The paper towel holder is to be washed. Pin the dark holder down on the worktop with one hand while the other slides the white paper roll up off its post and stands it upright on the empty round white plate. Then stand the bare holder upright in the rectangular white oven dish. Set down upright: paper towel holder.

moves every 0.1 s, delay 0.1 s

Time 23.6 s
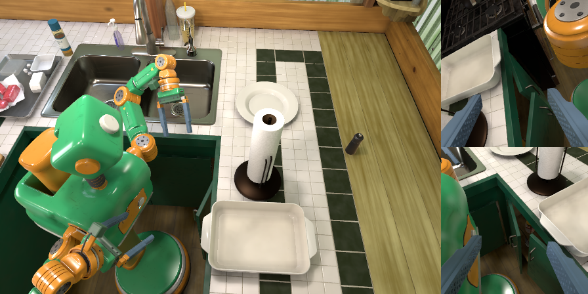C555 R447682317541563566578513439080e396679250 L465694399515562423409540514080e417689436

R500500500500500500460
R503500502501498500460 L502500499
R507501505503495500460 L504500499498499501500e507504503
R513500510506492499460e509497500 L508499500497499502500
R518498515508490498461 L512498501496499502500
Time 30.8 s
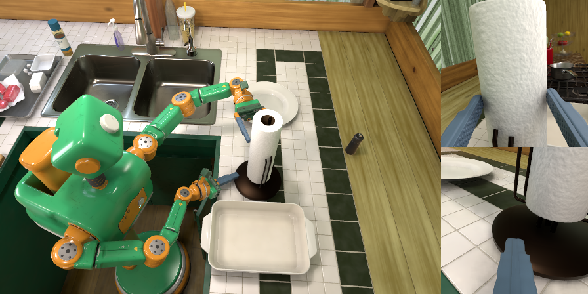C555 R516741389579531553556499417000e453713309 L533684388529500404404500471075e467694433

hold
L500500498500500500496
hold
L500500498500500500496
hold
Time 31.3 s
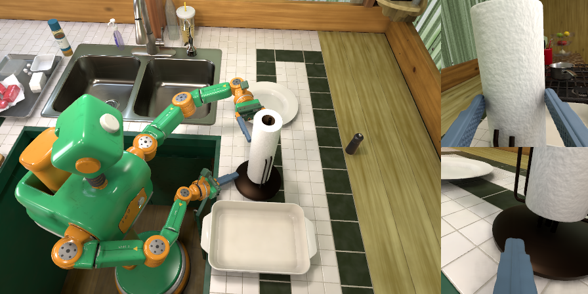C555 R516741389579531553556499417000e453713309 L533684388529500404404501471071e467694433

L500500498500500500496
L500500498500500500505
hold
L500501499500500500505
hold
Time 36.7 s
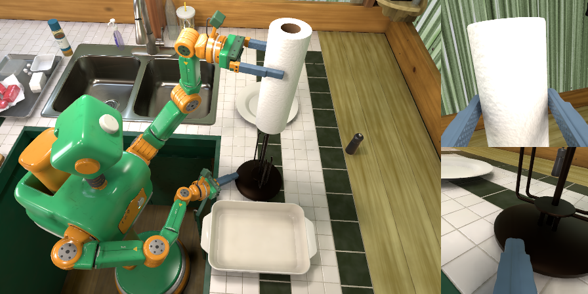C555 R516741389579531553556499417000e453713309 L537605383596500471471500404075e474657406

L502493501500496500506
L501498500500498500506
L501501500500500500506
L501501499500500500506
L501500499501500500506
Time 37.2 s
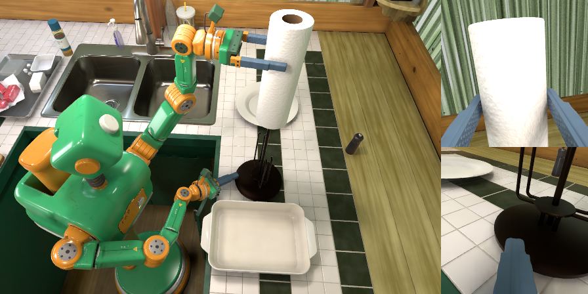C555 R516741389579531554557499418000e453713309 L537603384597500476476500403073e471653401

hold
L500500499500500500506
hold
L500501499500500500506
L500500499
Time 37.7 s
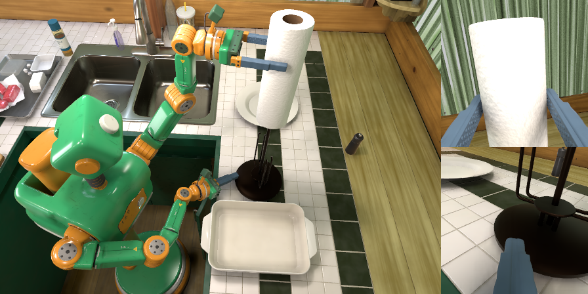C555 R516741389578531554557499418000e453713309 L537602383597500477477500403072e471652401

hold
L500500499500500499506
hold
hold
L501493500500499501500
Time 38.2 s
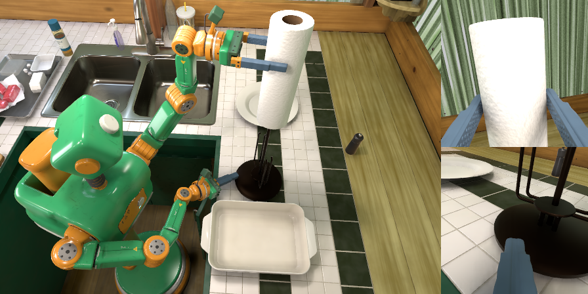C555 R516741389578531554557499418000e453713309 L537603383597499477477500403072e471653402

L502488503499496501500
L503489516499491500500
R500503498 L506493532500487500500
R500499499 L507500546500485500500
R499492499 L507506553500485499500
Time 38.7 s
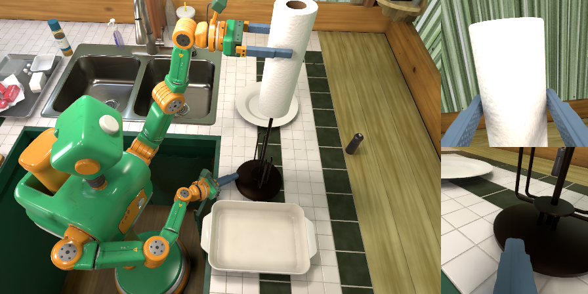C555 R516741388578531553556499417000e453713309 L539599393600501490490500400072e464646396

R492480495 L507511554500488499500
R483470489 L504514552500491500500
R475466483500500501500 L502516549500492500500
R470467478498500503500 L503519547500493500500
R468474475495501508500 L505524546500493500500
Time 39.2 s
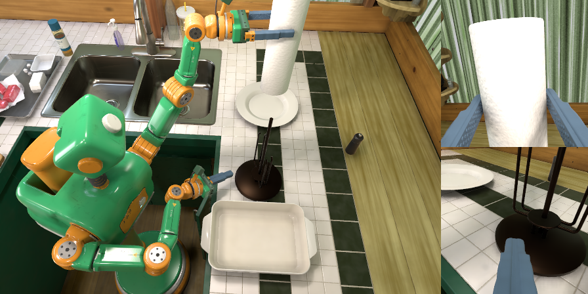C555 R509729383578534553557500418000e456706302 L544606422600500510510500400072e468653407

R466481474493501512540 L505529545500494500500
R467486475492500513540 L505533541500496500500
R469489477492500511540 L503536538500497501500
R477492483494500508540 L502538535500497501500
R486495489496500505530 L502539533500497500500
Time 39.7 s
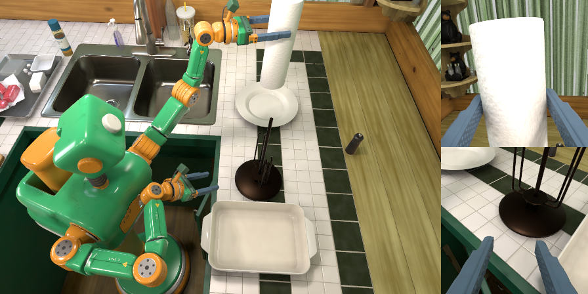C555 R492720370569555547556500417061e456691291 L547624445598500518518500402072e471668422

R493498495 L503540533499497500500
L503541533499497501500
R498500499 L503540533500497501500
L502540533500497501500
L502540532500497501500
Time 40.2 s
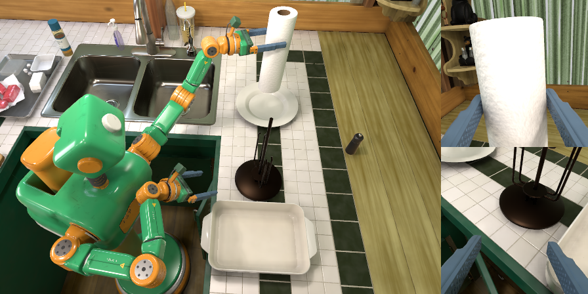C555 R490719369567558546556500417080e455689290 L550646464597500523523500403072e466685433

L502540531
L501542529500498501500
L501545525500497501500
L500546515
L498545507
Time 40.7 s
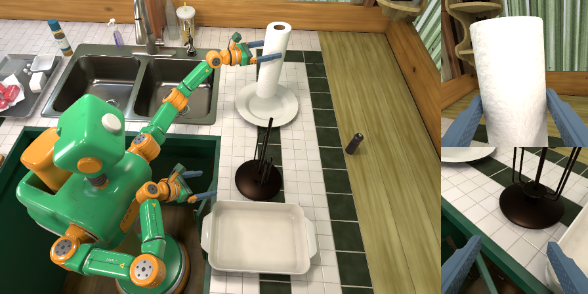C555 R490719369567558546556500417080e455689290 L553667479596500527527500404072e458693437

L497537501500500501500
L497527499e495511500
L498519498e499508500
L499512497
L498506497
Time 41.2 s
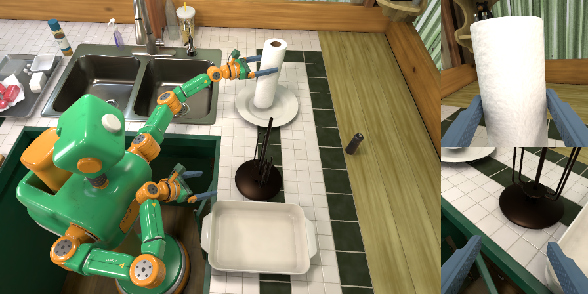C555 R490719368567558546556500417080e455689290 L553686482596500528528499404072e452699439

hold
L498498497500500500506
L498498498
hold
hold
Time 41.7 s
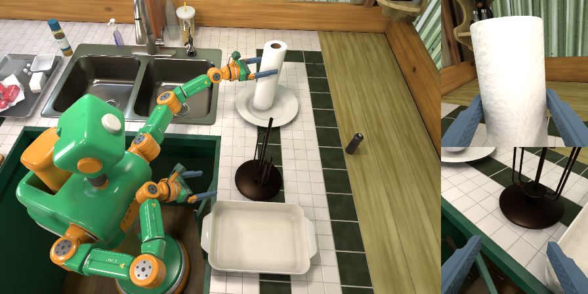C555 R490719368567558546556500417080e455689290 L553688482596501528528500404072e452699439

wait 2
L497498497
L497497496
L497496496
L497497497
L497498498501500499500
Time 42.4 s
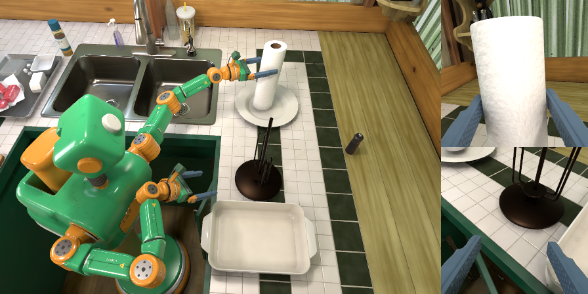C555 R490719368567558546556500417080e455689290 L553687481596501528528500404071e451699439

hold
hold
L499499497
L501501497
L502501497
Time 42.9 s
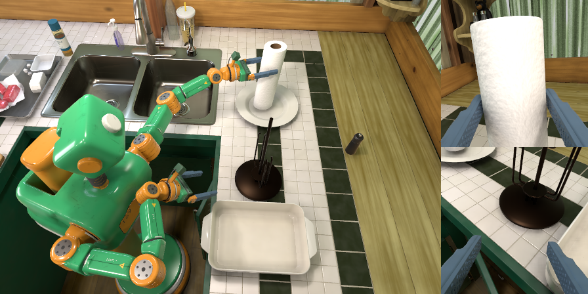C555 R490719369567558546556500417080e455689290 L553688481596500528528500404072e451699439

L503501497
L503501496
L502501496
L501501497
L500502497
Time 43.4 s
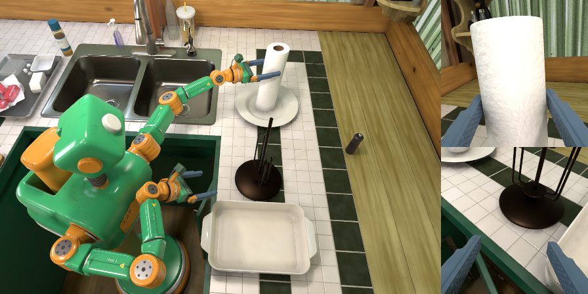C555 R490719368567558546556500417080e455689290 L556689481596500528528500404072e453699439

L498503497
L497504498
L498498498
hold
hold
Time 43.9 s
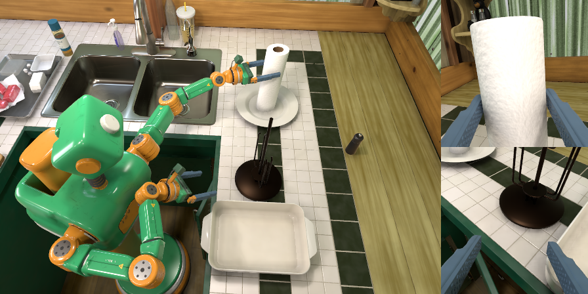C555 R489719368567558546556500417080e455689290 L555690480596500528528500404072e454699439

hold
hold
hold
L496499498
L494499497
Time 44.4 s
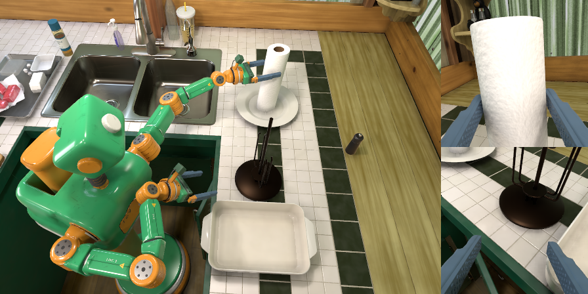C555 R490719368567558546556500417080e455689290 L556690481596500528528500404071e454699439

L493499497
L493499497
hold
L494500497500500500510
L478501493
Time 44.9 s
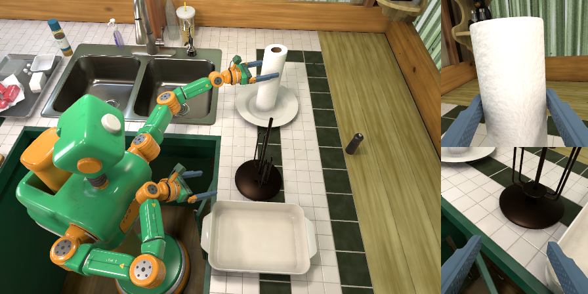C555 R490719368567558546556500417080e455689290 L554690480596500528528500404072e451699439

L464500489
L472497491
L489497494500500500500
hold
hold
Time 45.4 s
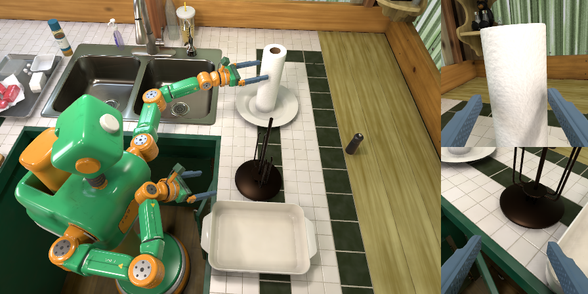C555 R489719368567558546556500417080e455689290 L543690477596500528528500404080e439698441

hold
hold
hold
hold
hold
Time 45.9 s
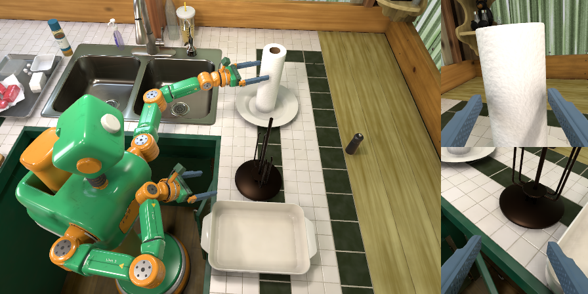C555 R490719368567558546556500417080e455689290 L544691477596500528528500404080e439698441

hold
hold
L498499498
hold
hold
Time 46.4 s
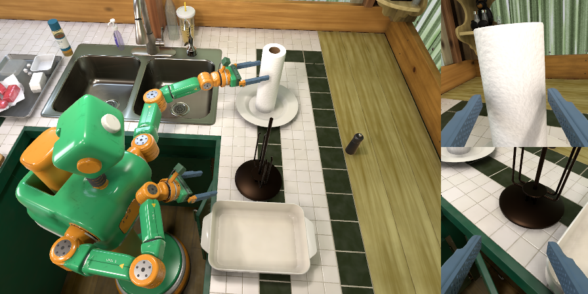C555 R490719368567558546556500417080e455689290 L544691477596500528528500404080e439698441

hold
hold
L493499497
L485499494
L476498487
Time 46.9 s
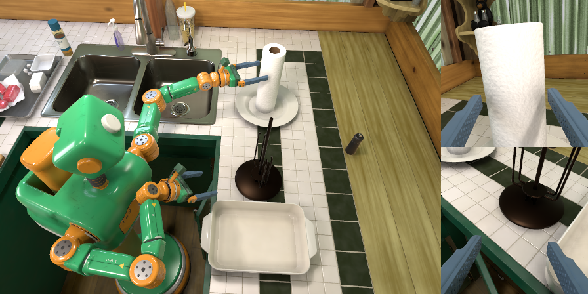C555 R490719368567558546556500417080e455689290 L542691477596500528528500404080e438698441

L471497479500502501500
L477494469500508504500
L488492460501514506500
L495491453502517507500
L498490450502518507500
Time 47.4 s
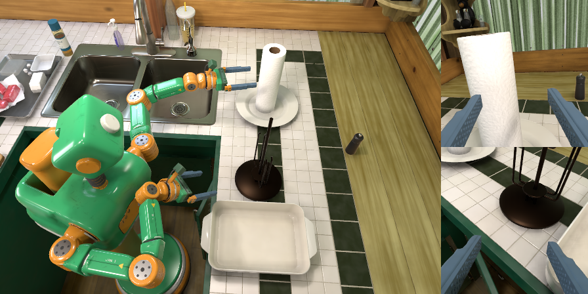C555 R490719368567558546556500417080e455689290 L532688462599506515515502401080e425696439

L498489449502519507500
L497489450502518507496
L497488451502518507500
L497489451501518507496e518498503
L496489450501518507500
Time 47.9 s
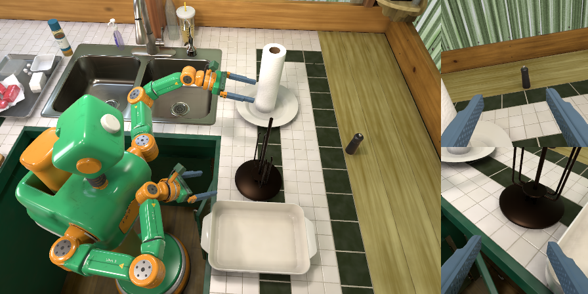C555 R490719368567558546556500417080e455689290 L531683439597519487486506401076e427694440

L495488451502518507496
L495489452502518507500
L495489451501518507496
L494489451501518507500
L494489452501518507496
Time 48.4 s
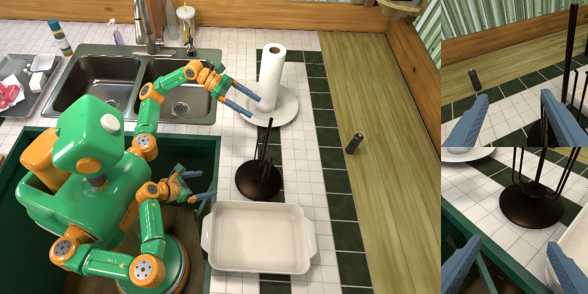C555 R490719368567558546556500417080e455689290 L529677411583534457452504412064e438689441

L494489456501516506500
L495490462501514505496
L496493472501511504500
L497496483500507502500
L497497492
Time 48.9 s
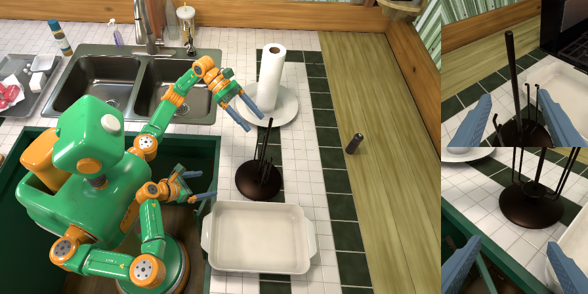C555 R490719368567558546556500417080e455689290 L527673392566544439432500427056e458688437

hold
L498499499500500500500
hold
hold
hold
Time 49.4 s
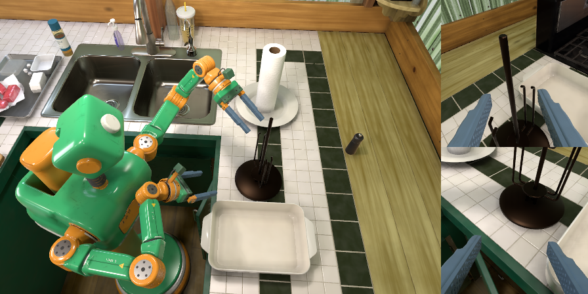C555 R490719368567558546556500417080e455689290 L527673391565544438431500427056e460689436

hold
L499499501
L499500501
hold
hold
L503503497
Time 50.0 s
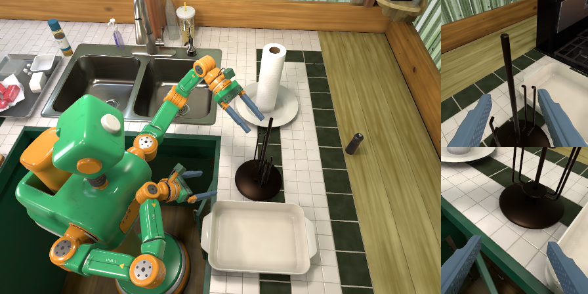C555 R490719368567558546556500417080e455689290 L527673391565544438431500427056e460689436

L508506493
L516511487
L522515481501500500476
L522516480
L519513481
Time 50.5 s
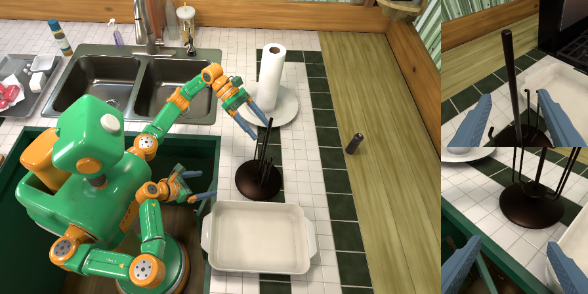C555 R490719368567558546556500417080e455689290 L534678386565544438431500428050e464690434

L514510486
L509506490
L503502494
hold
hold
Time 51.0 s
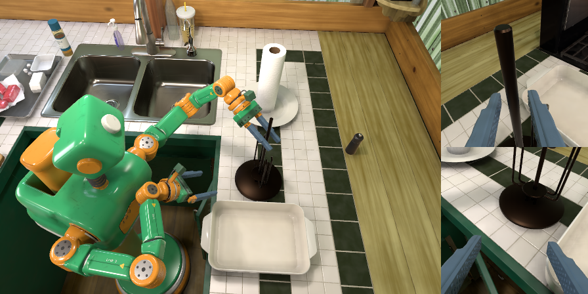C555 R490719368567558546556500417080e455689290 L541683379565544438431500428032e470693431

L499500500500500500468
hold
hold
hold
L499498500
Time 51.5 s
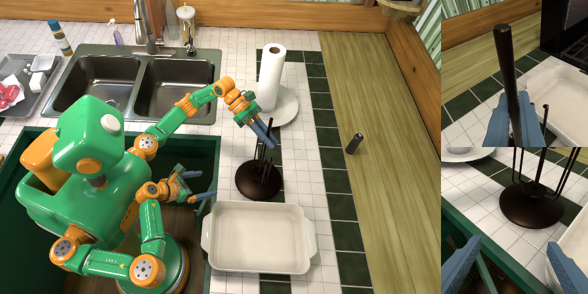C555 R490719368567558546556500417080e455689290 L541683379565544438431500427010e470693431

L499494500
L498488499
L497476498
L497465498
L496460498
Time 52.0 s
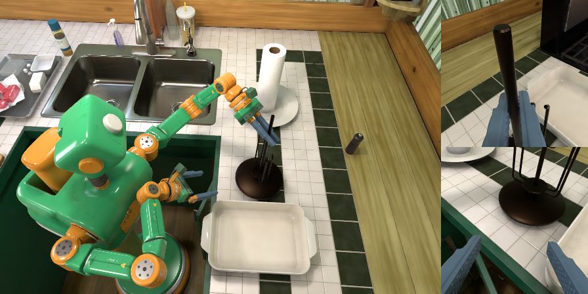C555 R490719369567559546556500417080e455689290 L542680380565545439431500427010e475692427

L497461499
L498470499
L498482499
L498491500
L497496500499500499500
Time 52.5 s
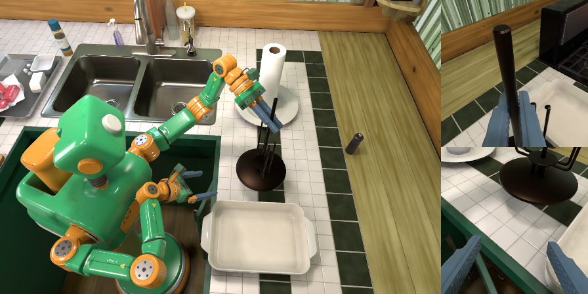C555 R490719368567558546556500417080e455689290 L542663380565545439431500428010e482682417

L497498499
hold
L497498498
L496498494
L496498487500499500500
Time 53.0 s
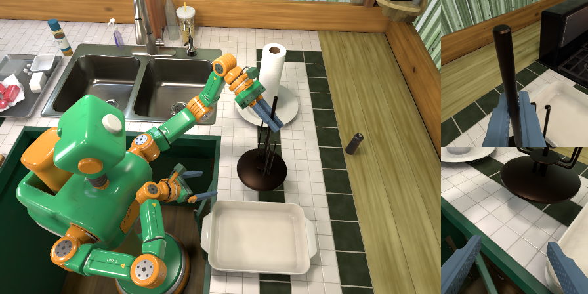C555 R490719368567558546556500417080e455689290 L542662380565544438431500427010e482682417

L495498475500498500500
L493499464500497500500
L493499455500496499500
L492499451501497499500
L491498449501497500500
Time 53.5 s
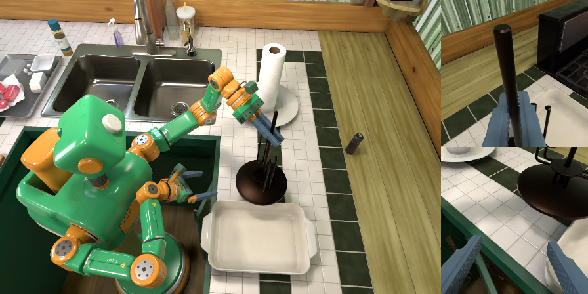C555 R490719368567558546556500417080e455689290 L540662364568544442435500424010e485683413

L491498450501496500500
L491498450500496500500
L492498451500497499500
L492498455500497500500
L493498461501497500500
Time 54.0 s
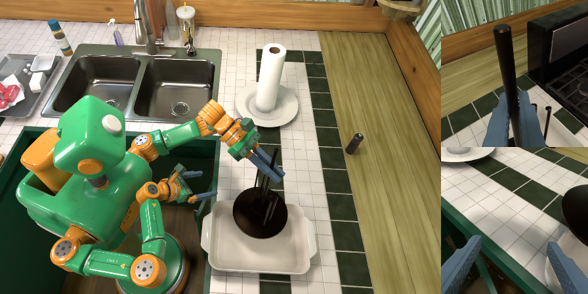C555 R490719368567558546556500417080e455688291 L537663337573544447441500419010e490678397

L494498472501498500500
L495498484500499499500
L496498494
L497498499
hold
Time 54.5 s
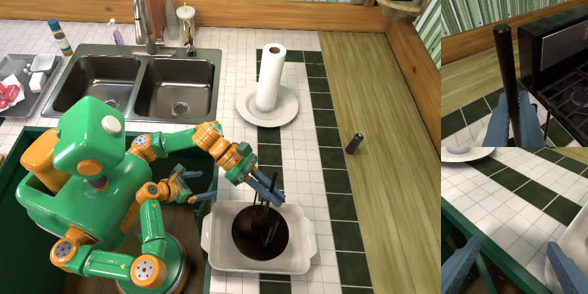C555 R490719368567558546556500417080e455688291 L536663323575543450444500417010e490675387

hold
hold
hold
L497503498
L497510497
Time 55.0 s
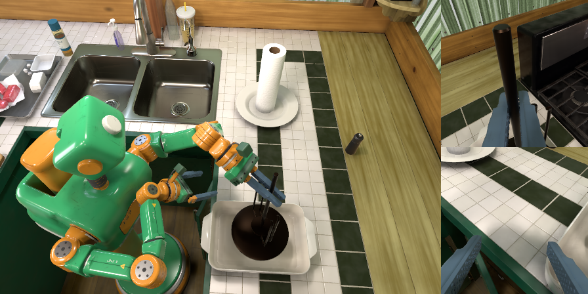C555 R490719368567558546556500417080e455688291 L536663324574544450444500417010e490675386

L497520498501500501500
L497527499
L498529500
L497525500
L497517500
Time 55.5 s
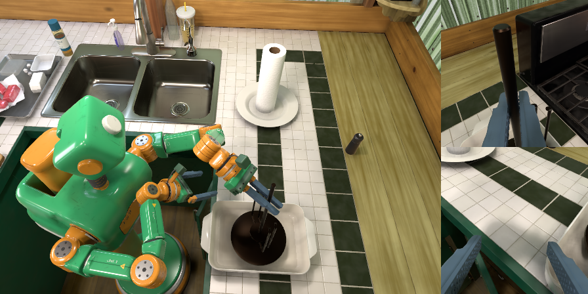C555 R490719368567558546556500417080e455688291 L536673322575543450444500417010e492683390

L497510500
L497506500
L497503500
hold
hold
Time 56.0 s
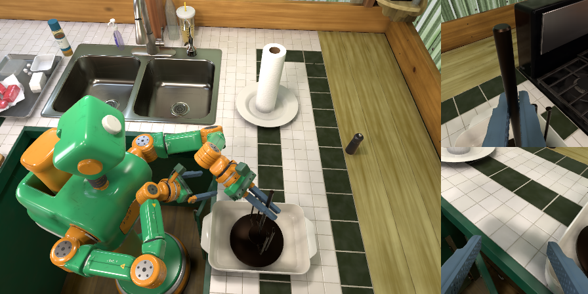C555 R490719368567558546556500417080e455688291 L536681322574544450444500417010e493687391

L497499500
hold
hold
hold
hold
L498500499500500500540
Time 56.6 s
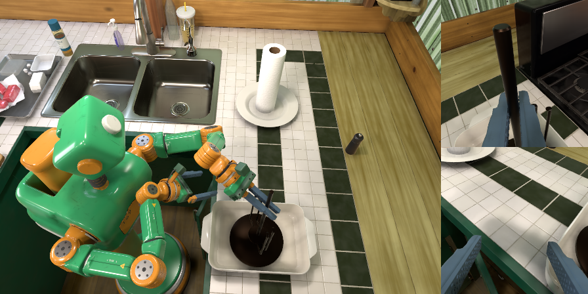C555 R490719368567558546556500417080e455688291 L536681323574544450444500417010e493687392

hold
hold
hold
L499500500
hold
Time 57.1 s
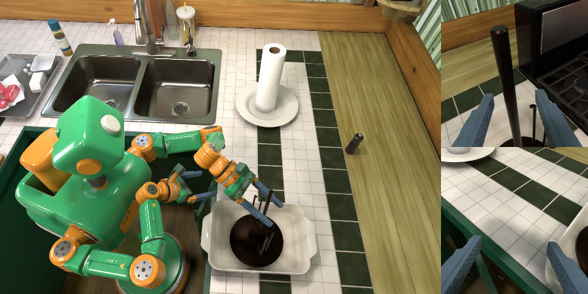C555 R490719368567558546556500417080e455689291 L536681322574544450444500417050e493687391

L496498502
L492495504
L484489509
L474483516
L468479520500500499530
